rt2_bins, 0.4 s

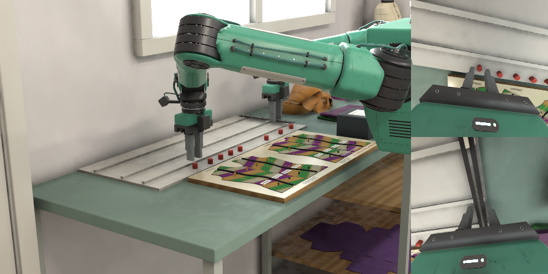R 639 -392 29, 0 0 -100, -9 -100 0, 32. L 603 192 47, 0 1 -100, -9 -100 -1, 24. Base. Camera -311 1580 532, 52 -82 -25, -85 -53 -2

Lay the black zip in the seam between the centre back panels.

0 128 128 126 128 128 128 180 128 128 128 128 128 128 199 128 128 128
